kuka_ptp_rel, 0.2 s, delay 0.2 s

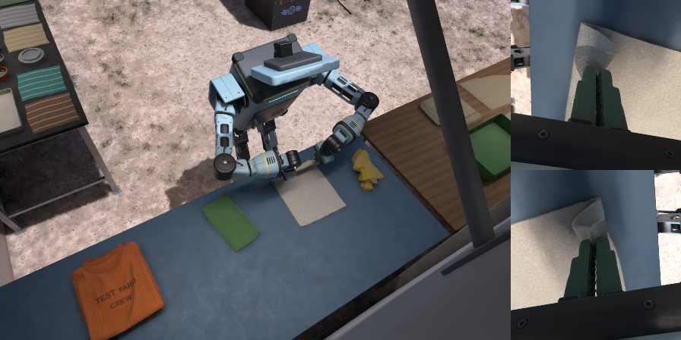R joints 100 36 -90 112 94 -90 -10, 377 -128 897, -28 2 -96, -96 7 28, 4. L joints 102 27 -92 104 95 -91 -17, 397 91 897, -28 2 -96, 96 -6 -28, 3. Torso joints 443. Base. Camera 1058 -807 2323, -45 34 -83, 53 85 6

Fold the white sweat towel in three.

R: PTP_REL {A1 -1.57, A2 -3.13, A3 0.00, A4 -9.71, A5 3.71, A6 -2.83, A7 -6.20}
R: GRIP(0.0)
L: PTP_REL {A1 -1.56, A2 -4.21, A3 -0.33, A4 -11.15, A5 2.90, A6 -3.38, A7 -6.46}
L: GRIP(5.3)
